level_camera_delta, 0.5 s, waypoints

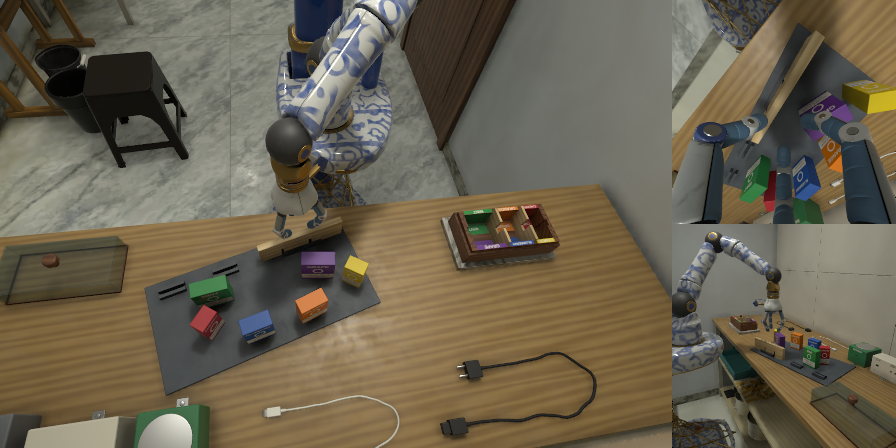R -44 680 393, 1 100 -1, 42 -1 -91, 44, tips 0 -30 146, 26 15 146, -26 15 146. Base. Camera 1610, 5 87 50, 100 -6 0

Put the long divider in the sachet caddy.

R496580500501501502500t500500500i500500500m500500500 B500500500
